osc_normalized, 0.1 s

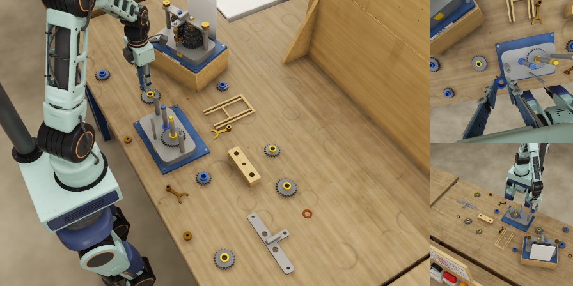R 345 270 200, -1 0 -100, 6 -100 0, 26. Base. Camera 22 -751 1301, 30 50 -81, 86 -51 0

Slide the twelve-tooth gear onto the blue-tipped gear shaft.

[0.049, -0.108, 0.011, -0.002, 0.003, 0.023, 1.00, 0.000, 0.000, 0.000]
